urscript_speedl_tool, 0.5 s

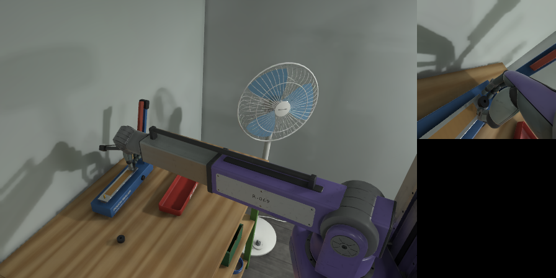R -273 777 964, 0 100 0, -6 0 100, 29, tips 15 26 122, 24 70 123, 6 70 122, -8 31 78, -18 32 70. Base. Camera 860, 2 56 83, 100 -4 0

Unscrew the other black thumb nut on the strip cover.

speedl(in_tool([0.000, -0.001, 0.000, 0.00, 0.00, -0.23]), a=5)
rq_move(201)
set_thumb([0.000, 0.000, 0.000])
set_index([0.000, -0.010, 0.000])
set_middle([0.000, -0.013, 0.000])
set_ring([0.000, 0.000, 0.000])
set_little([0.000, 0.000, 0.000])
set_base([0.000, 0.000, 0.000])
